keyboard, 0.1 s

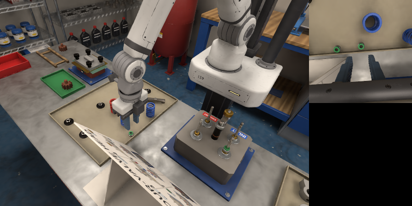R -50 486 416, 1 100 -1, 65 0 76, 32. Base. Camera 570, 4 68 73, 100 -6 0

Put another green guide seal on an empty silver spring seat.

> a1 f1
